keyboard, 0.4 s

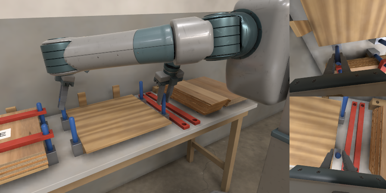R 80 402 889, -16 95 27, 86 0 51, 36. L -404 402 850, -27 95 -16, 51 0 -86, 19. Base. Camera 524, -1 39 92, 100 2 0

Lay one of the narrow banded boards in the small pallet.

R> z14 L> r1 z31
